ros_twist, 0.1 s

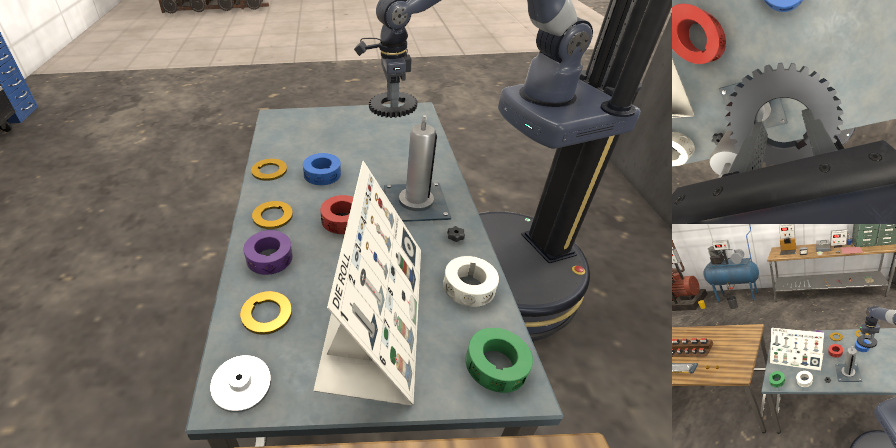R 574 -3 274, -4 1 -100, -24 -97 0, 45. Base. Camera 1049 1043 815, -21 -73 -65, -95 30 -4

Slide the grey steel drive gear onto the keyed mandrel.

twist: {linear: {x: -0.047, y: 0.189, z: 0.129}, angular: {x: -0.02, y: -0.01, z: -0.12}}
gripper: {position: 0.066}
cmd_vel: {linear: {x: 0.000, y: 0.000}, angular: {z: 0.00}}
